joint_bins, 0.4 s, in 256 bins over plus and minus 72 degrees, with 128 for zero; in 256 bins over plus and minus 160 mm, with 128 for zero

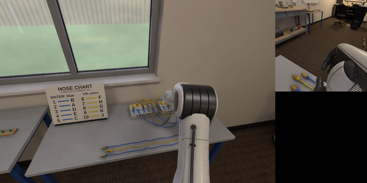R joints 18 33 97 -70 95 149, 498 -342 105, 9 -48 -87, -97 -22 3, 10, tips 25 44 154, 25 90 157, 9 61 105, -14 57 94, -31 55 85. Torso joints 469. Base. Camera 29 140 775, 82 -15 -56, -18 -98 0

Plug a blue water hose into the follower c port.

135 142 117 131 130 141 18 128 128 128 128 128 128 128 128 128 128 128 128 128 128 128 128 128 128 128
